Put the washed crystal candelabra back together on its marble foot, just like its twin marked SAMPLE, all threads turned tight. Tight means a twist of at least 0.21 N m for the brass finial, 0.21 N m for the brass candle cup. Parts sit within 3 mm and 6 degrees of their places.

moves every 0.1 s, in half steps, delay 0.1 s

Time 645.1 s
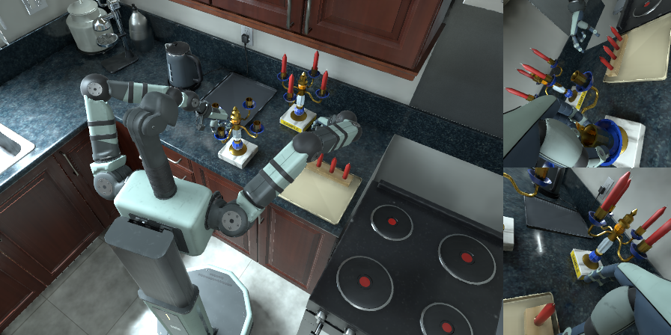C551 R563754495474597497488500599074t512496604i520583605m505583605r492534555e538690421 L469741488500600500410500457016t513480604i512441605m505463559r492464552e380670464

Lt498489498i502512498
Lt497490498
Lt496489498i502511497
Lt496489498i504512497
Lt495488498i505512497
Lt495486498i505512497
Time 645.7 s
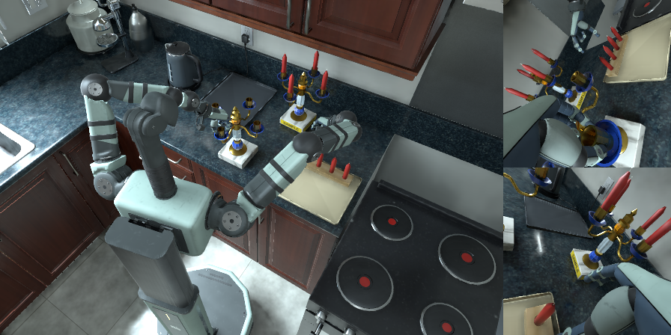C551 R563754495474597497488500599074t512496604i520583605m505583605r492534555e538690421 L469740488500600500410500457013t511479605i516444606m505463559r492464552e380670464

Lt494485498i503513497
Li502513497
Lt495485497i500511497
Lt490496498i504500500
Lt488498498i505497500
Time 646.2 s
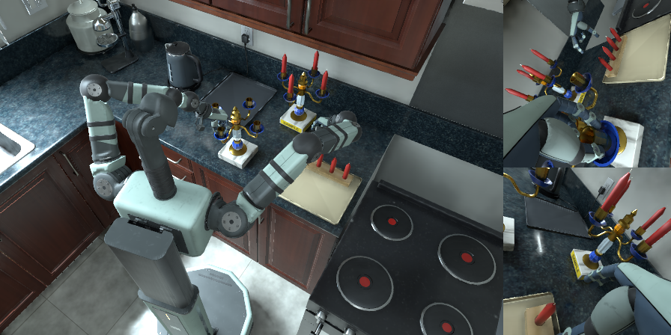C551 R563754494474597497488500599074t512496604i520583605m505583605r492534555e538691422 L469740487500600500410500457007t505477606i524450605m505463559r492464552e380670464

Lt490499498i505496500
L498500501t499503499i500494500
Lt508507500i492492500
Lt514508500i485492500
Lt515505500i486495500
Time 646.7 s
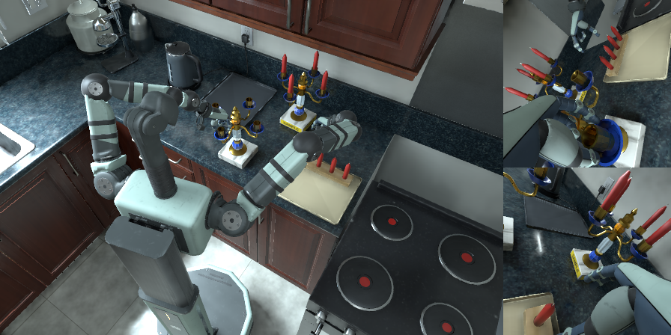C551 R563754495474597497488500599074t512496604i520583605m505583605r492534555e538690421 L469741488500600500410500457015t501479604i523441605m505463559r492464552e380670464

Lt510500500i492501500
Lt505493499i498508499
Lt502488498i501513498
Lt498489498i501512498
Lt497489498
Li502511498
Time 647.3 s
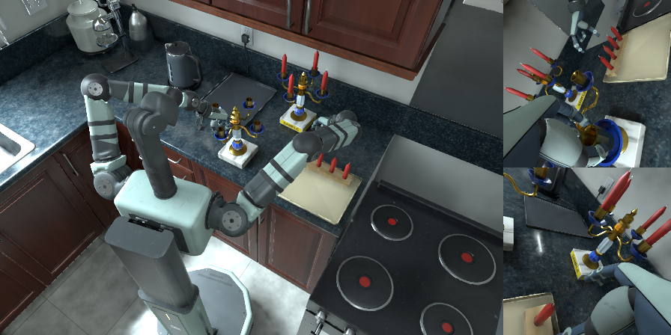C551 R563754495474597497488500599074t512496604i520583605m505583605r492534555e538690421 L469741488500600500410500457014t513479604i512443605m505463559r492464552e380670464

Lt496489498i504511497
Lt495488498i505512497
Lt494487498i505512497
Lt494486498i504512497
Lt494485498i503513497
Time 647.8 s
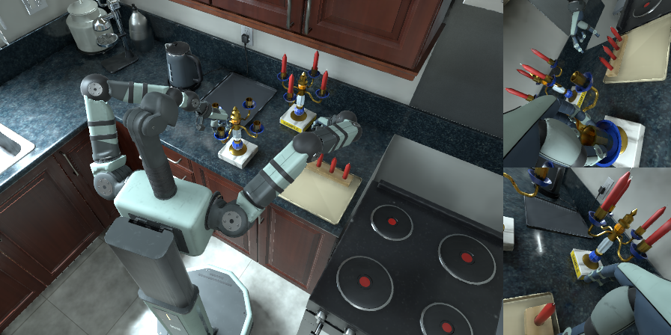C551 R563754495474597497488500599074t512496604i520583605m505583605r492534555e538690421 L469741488500600500410500457012t510478605i518444605m505463559r492464552e380670464

Lt495485497
Lt490495498i504501500
Lt489497498i505498500
Lt488498498i505496500
Lt497501499i502496500
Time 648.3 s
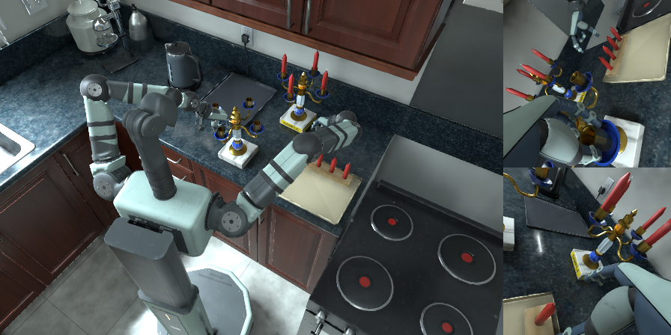C551 R563754495474597497488500599074t512496604i520583605m505583605r492534555e538691422 L469741488500600500410500457007t500476605i526449605m505463559r492464552e381670464

Lt505506500i495493500
Lt513508500i488492500
Lt516507500i485494500
Lt512502499i489499500
Lt506495499i495505500
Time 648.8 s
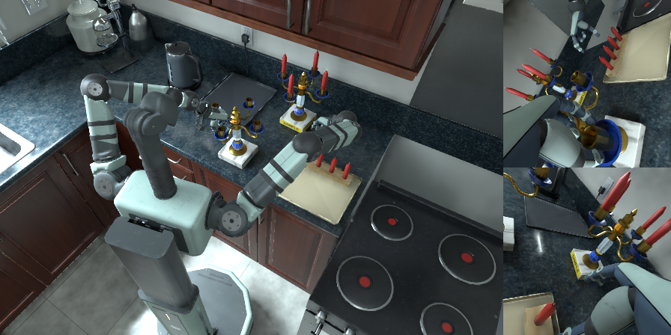C551 R563754495474597497488500599074t512496604i520583605m505583605r492534555e538690421 L469741488500600500410500457018t507482604i517439605m505463559r492464552e380670464

Lt502489499i500511499
Lt501488498i502513498
Lt498489498
Lt497490498
Lt496489498i503511497
Lt495488498i504512497
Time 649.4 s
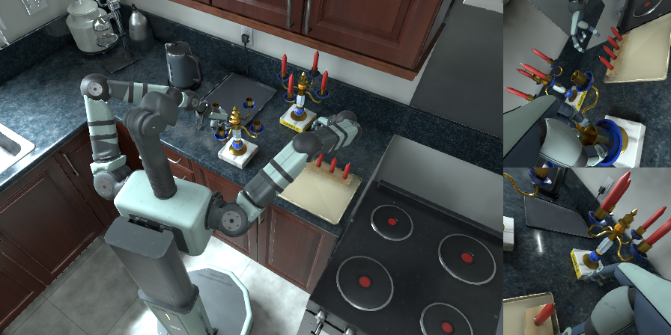C551 R563754495474597497488500599074t512496604i520583605m505583605r492534555e538690421 L469741488500600500410500457013t512479604i513442605m505463559r492464552e380670464

Lt495487498i505512497
Lt495486498i505512497
Lt495485498i504513497
Lt495485498i502513497
Lt496485497
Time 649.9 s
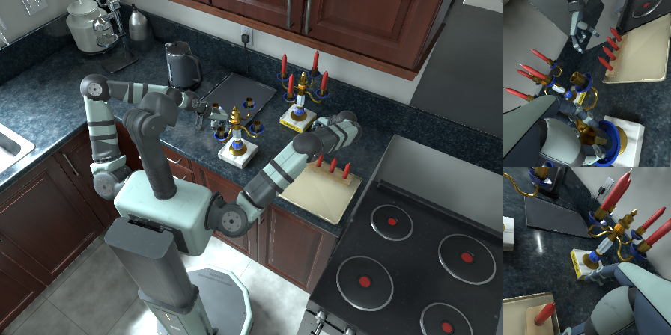C551 R563754495474597497488500599074t512496604i520583605m505583605r492534555e538690421 L469740487500600500410500457009t508477606i522448605m505463559r492464552e380670464

Lt490496498i504499500
Lt488499498i505495501
Li505494501
Lt500503499i498493500
Lt510507500i491492500
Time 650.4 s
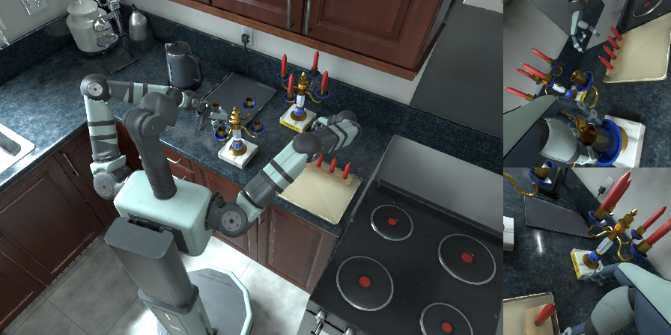C551 R563754495474597497488500599074t512496604i520583605m505583605r492534555e538691422 L469741489500600500410500457008t496476604i528447605m505463559r492464552e381670465

Lt516508500i485493500
Lt514504500i487497500
Lt508498499i493502499
Lt503492499i498509499
Lt501488498i501512498
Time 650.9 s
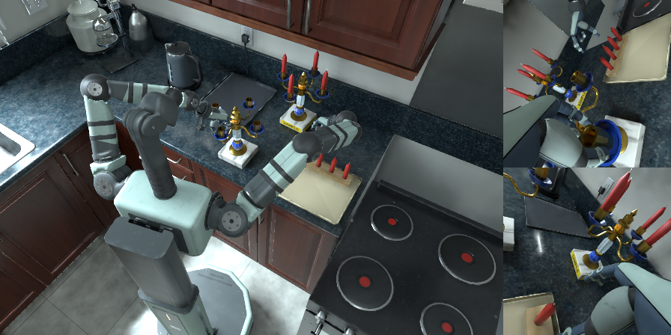C551 R563754495474597497488500599074t512496604i520583605m505583605r492534555e538690421 L469740488500600500410500457017t512481604i513440605m505463559r492464552e380670464

Lt499489498i502512498
Lt498489498
Lt497489498i503511498
Lt496489497i504511497
Lt495488498i504512497
Lt494487498i504512497
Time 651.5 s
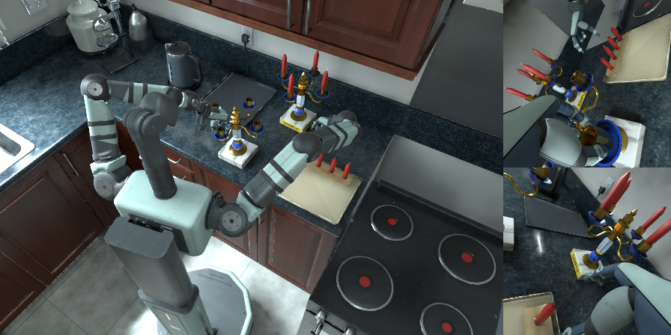C551 R563754495474597497488500599074t512496604i520583605m505583605r492534555e538690421 L469741488500600500410500457013t511479605i515443605m505463559r492464552e380670464

Lt494486498i503512497
Lt495485498i503513497
Lt496484497
Lt490495498i504500500
Lt489498498i505497500
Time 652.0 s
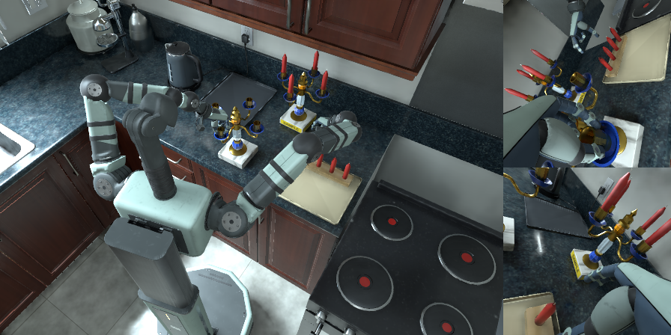C551 R563754494474597497488500599074t512496604i520583605m505583605r492534555e538690422 L469740487500600500410500457007t507476606i524451605m505463559r492464552e380670464

Lt489499498i505495501
Lt497502499i500495500
Lt506506500i493492500
Lt514508500i487492500
Lt516506500i486494500
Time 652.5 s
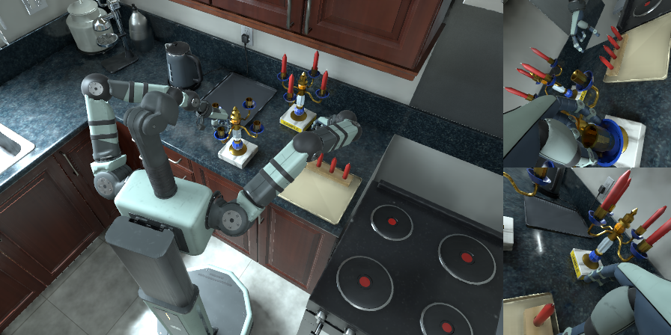C551 R563754495474597497488500599074t512496604i520583605m505583605r492534555e538690421 L469741488500600500410500457013t500479604i524442605m505463559r492464552e380670464

Lt511501500i491500500
Lt505494499i496507499
Lt501488498i500512498
Lt500488498i501512498
Lt498489498i502511498
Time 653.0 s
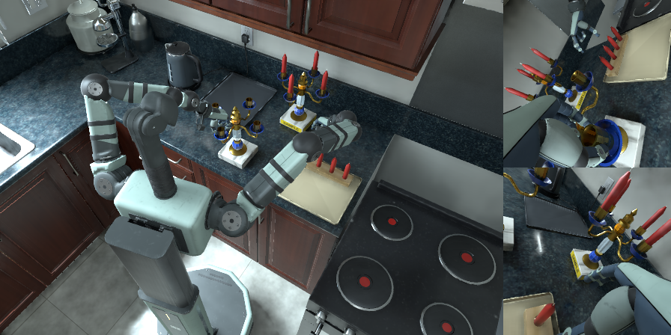C551 R563754495474597497488500599074t512496604i520583605m505583605r492534555e538690421 L469741488500600500410500457013t513479604i512443605m505463559r492464552e380670464

Lt497490498
Lt496489498i504511498
Lt495488498i504512497
Lt495487498i505512497
Lt494486498i504512497
Lt495485498i504513497
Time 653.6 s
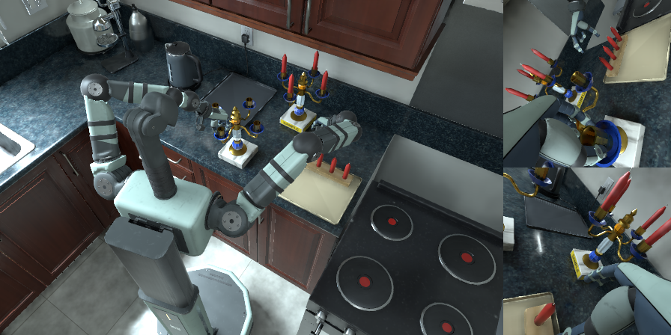C551 R563754495474597497488500599074t512496604i520583605m505583605r492534555e538690421 L469740488500600500410500457012t510478605i517444605m505463559r492464552e380670464

Lt495485497
Lt496485497i500510497
Lt489497498i504498500
Lt487499498i505495501
Lt491500498i504493501
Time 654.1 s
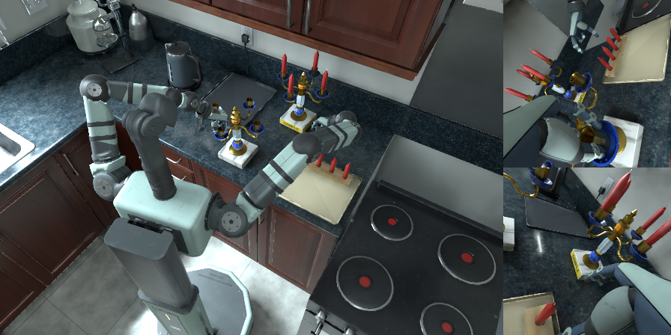C551 R562754494474597497488500599074t512496604i520583605m505583605r492534555e538691422 L469740487500600500410500457006t505477606i525452604m505463559r492464552e381670464

Lt502504499i497492500
Lt511507500i489492500
Lt516507500i485493500
Lt513503500i488498500
Lt507497499i494504499
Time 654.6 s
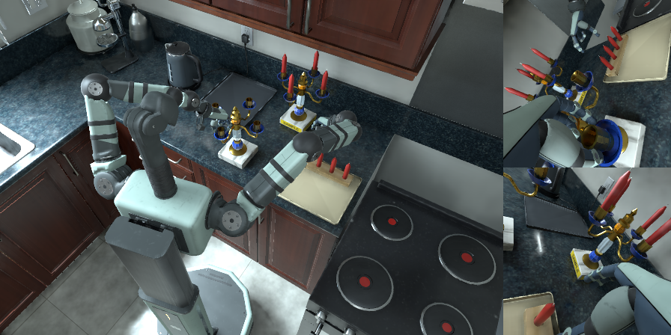C551 R563754495474597497488500599074t512496604i520583605m505583605r492534555e538690421 L469741488500600500410500457017t506481604i518439605m505463559r492464552e380670464

Lt503491499i500510499
Lt501488498i502513498
Lt498489498
hold
Lt496489498i502511498
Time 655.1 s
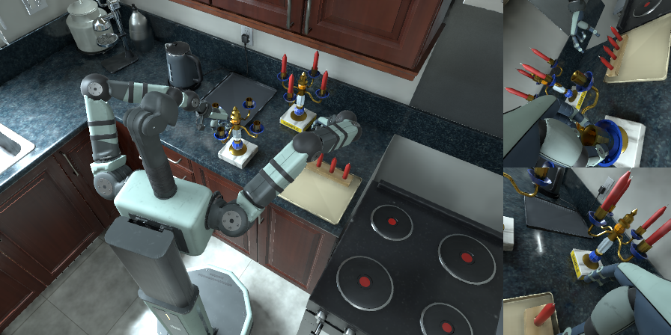C551 R563754495474597497488500599074t512496604i520583605m505583605r492534555e538690421 L469741488500600500410500457013t513479604i513443605m505463559r492464552e380670464

Lt496489498i504511497
Lt495488498i505512497
Lt495486498i505512497
Lt494485498i503512497
Li502512497
